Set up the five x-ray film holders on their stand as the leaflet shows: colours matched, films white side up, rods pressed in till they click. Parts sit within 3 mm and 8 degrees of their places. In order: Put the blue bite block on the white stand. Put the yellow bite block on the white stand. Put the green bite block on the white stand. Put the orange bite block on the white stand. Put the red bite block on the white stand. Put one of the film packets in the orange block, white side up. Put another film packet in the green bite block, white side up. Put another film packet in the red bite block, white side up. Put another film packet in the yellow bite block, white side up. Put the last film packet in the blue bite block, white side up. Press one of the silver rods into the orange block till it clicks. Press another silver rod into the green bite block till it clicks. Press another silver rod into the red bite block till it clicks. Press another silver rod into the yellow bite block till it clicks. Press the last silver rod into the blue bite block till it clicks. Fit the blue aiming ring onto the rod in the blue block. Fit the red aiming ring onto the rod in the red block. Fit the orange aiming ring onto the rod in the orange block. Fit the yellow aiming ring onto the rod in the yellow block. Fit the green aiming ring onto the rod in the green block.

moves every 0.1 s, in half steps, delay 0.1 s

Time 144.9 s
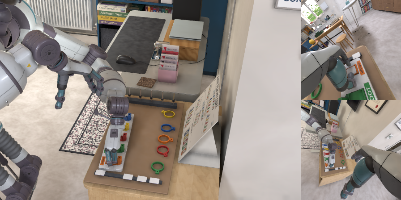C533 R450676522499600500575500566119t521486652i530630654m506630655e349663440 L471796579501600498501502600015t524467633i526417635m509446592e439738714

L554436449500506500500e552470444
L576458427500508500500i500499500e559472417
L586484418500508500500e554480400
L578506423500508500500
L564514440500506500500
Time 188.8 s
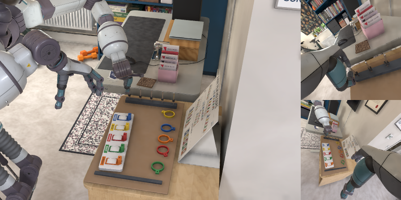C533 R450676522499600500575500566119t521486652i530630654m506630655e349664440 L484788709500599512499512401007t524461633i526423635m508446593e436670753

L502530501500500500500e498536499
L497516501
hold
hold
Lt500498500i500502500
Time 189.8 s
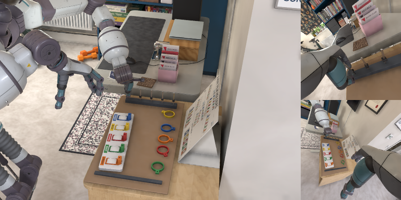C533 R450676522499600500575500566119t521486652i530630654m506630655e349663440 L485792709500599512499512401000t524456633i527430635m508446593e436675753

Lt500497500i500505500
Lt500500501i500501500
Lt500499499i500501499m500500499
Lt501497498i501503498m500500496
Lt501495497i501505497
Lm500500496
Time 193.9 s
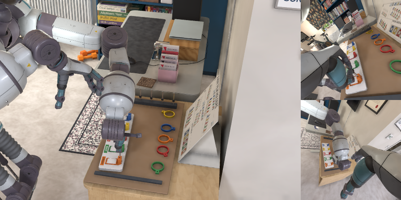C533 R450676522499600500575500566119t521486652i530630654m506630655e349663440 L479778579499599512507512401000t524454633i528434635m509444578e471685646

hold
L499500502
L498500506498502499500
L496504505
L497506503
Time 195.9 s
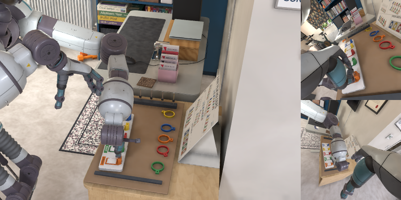C533 R450676522500600500575500566119t521486652i530630654m506630655e349663440 L479786580500599511506511401000t524454632i528433634m509444578e470694648

hold
hold
hold
L500504500
L500496500t501497500i500504499
L500496500t500499500i500501500
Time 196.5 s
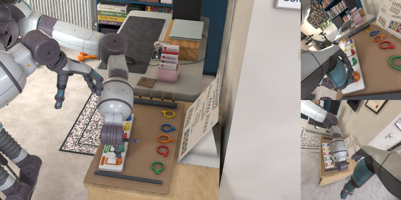C533 R450676522499600500575500566119t521486652i530630654m506630655e349663440 L478786580500599511506511401000t524454632i528433635m509444578e470694648

Lt500500499i500500499
Lt500501499i500499499
Li500499499
Lt500501500i500499500
Lt500503500i500497500
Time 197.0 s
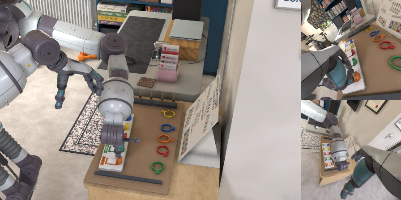C533 R450676522500600500575500566119t521486652i530630654m506630655e349663440 L478785580499599511506511401000t524456632i528431634m509444578e470693648

Lt500506500i499491500m500501504
Lt500506501i499492501m500502508
Lt500503501m500502509
L500496500t500500501i499499501m500500508
L500482500m500499506e505474498
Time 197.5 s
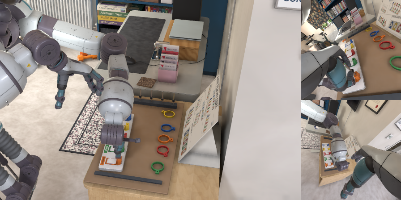C533 R450676522499600500575500566119t521486652i530630654m506630655e349663440 L478785580499599511506511401006t524461633i527423635m509446588e470693648

L502462501m500499504e510454497
L501426503e513418500
L500400511500502500500m500500501e513384505
L508408549m500500501e512364527
L513444596e510396575
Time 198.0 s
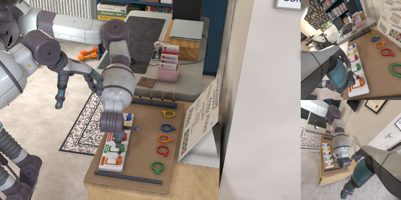C533 R450676521499600501575500566119t521486652i530630654m506630655e349663440 L479767584501599511505511401006t524461633i526423636m509446592e473670650

L519474627501502503500e506440608
L521492639e502468621
L521498639501502503500e496474621
L520500636502502501500e489448604
L519498632e483438598
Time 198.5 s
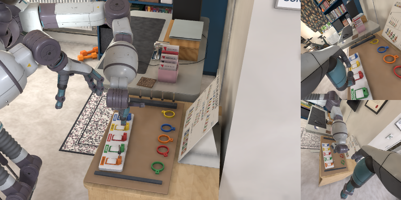C533 R450676522499600501575500566119t521486652i530630654m506630655e348663440 L484764618500599511503511401006t524461633i526423636m509446593e473657679

L519498632502502501500e478454598
L519500634e473472607
L521500634500502500500e467492618
L521500633500502500500e461496618
L519504634502502501500e456496612
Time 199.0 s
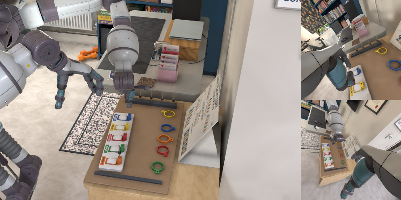C533 R450676522499600501575500566119t521486652i530630654m506630655e349664440 L489765652499599511501511401006t524461633i526423636m509446593e465651707

L521496633
L516502635503502499500
L518498636501504498500
L520500636
L519506634e432520597
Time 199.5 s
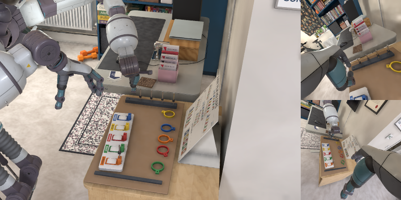C533 R450676522500600501575500566119t521486652i530630654m506630655e348663440 L494764686500599511499511401006t524461633i526423636m509446593e450649734

L519516627503502499500e426550601
L513540596e447562573
L508566556
L503570520e500550506
L504554501e501548504
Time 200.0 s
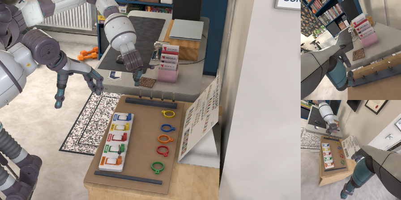C533 R450676522500600500575500566119t521486652i530630654m506630655e349664440 L497775707500599511498511401006t524461633i526423636m509446593e440661749

L501530496e499536504
hold
hold
hold
L507518498
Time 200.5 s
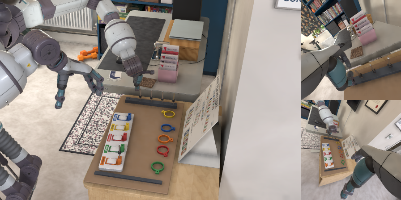C533 R450676522500600500575500566119t521486652i530630654m506630655e349663440 L497779707501599512498512401006t524461633i526423636m509446593e440666749

L515536499
L518550498
L513552498499500502500
L506544500
L502532501
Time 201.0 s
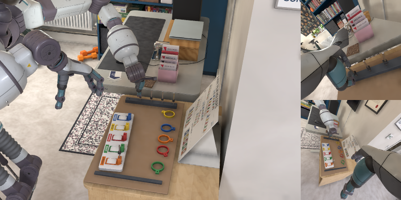C533 R450676522499600500575500566119t521486652i530630654m506630655e349663440 L500790707499599512498512401006t524461633i526423636m509446593e444672745

L500514500
L498506499
hold
Lt500498500i500502500
Lt501495500i501505500
Li501505500
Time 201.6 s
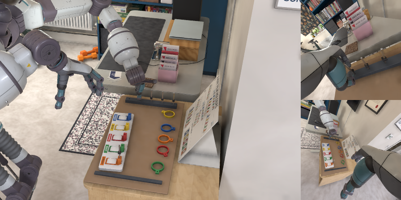C533 R450676522499600500575500566119t521486652i530630654m506630655e349663440 L500792707500599512498512401004t524459633i526424636m509446593e444673744

Lt500496500i501505500
Li500505500
Lt499497500i500505500
Lt500497500i501505500
Lt500500499i500501499
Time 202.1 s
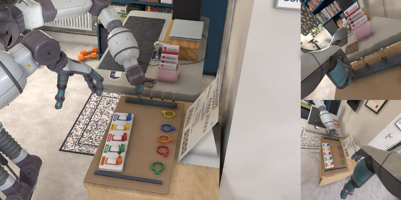C533 R450676522499600500575500566119t521486652i530630654m506630655e349663440 L500792707500599511498511401000t524454633i527432636m509446593e444673745

Lt501499498i501502498m500500499
Lt501496497i501504497m500501496
Lt501495498
Li500505498m500500496
Lm500500496
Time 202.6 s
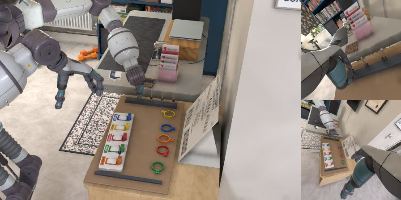C533 R450676522499600500575500566119t521486652i530630654m506630655e349663440 L500792707500599511498511401000t524454632i528433635m509446589e444673745

Lm500500496
Lt501495498m500500496
L500496500m500500496
L500474500
L499446496m500500496e492468510
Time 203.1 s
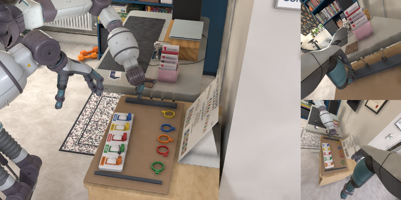C533 R450676522499600500575500566119t521486652i530630654m506630655e349663440 L500791707500599512498511401000t524454632i528433635m509446583e444672745

L497418480e493454508
L491406454e501454498
L486424419500498500500m500498499e522470474
L480456387e548490443
L478486369501498503500e564506421
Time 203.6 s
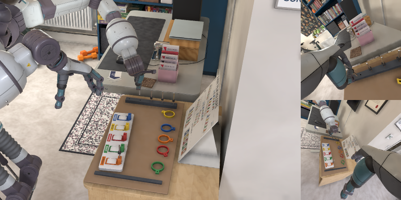C533 R450676522499600500575500566119t521486652i530630654m506630655e349663440 L497772695501599511499511401000t524454632i528433635m509445579e447664741

L478500365501496503500e565518412
L476508364e563524406
L476506364499496502500e560520400
L473510365e559502385
L475508366e555494379
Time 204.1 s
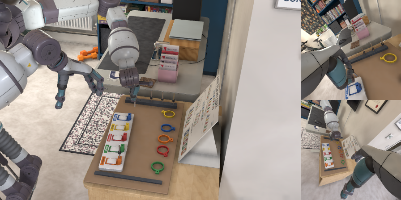C533 R450676522499600500575500566119t521486652i530630654m506630655e349664440 L491772661500599512502512401000t524454632i528433635m509444579e463667717

L478504365498498499500e547500379
L473510365499496502500e542496368
L477502367e534490368
L476504369500498500500e525506375
L475508377497498501500e516526393
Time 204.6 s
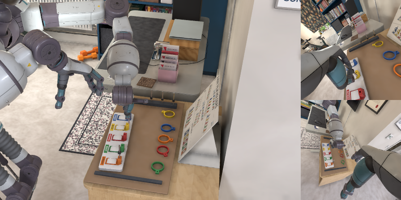C533 R450676522499600500575500566119t521486652i530630654m506630655e349664440 L485774627500599512504512401000t524454632i528433635m509444579e473667683

L479508391497498501500
L482510411
L487510428498498499500
L493514453
L496516475
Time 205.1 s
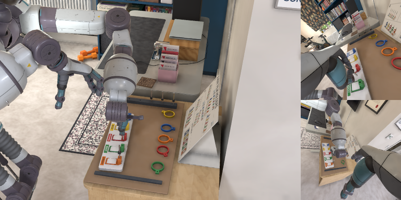C533 R450676522499600500575500566119t521486652i530630654m506630655e349664440 L481776603499599512506512401000t524454632i528433635m509444579e474673664

L498514493
hold
L500502500
hold
hold
